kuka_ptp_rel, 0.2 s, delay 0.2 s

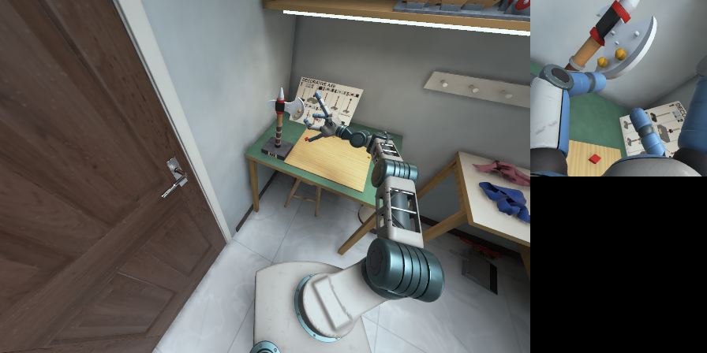R joints 69 -52 74 37 -59 -6 72, 817 -71 275, 74 67 -9, 67 -74 0, 48, tips 0 -33 157, 124 0 138, 0 34 157, -124 0 138. Torso joints 585. Base. Camera 17 163 772, 64 0 -77, 0 -100 0

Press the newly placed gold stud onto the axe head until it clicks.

PTP_REL {A1 -3.24, A2 2.57, A3 1.19, A4 -2.10, A5 -0.77, A6 0.67, A7 0.62}
GRIP(39.9)
SET_index({index_x -1.4, index_y 0.0, index_z 0.9})
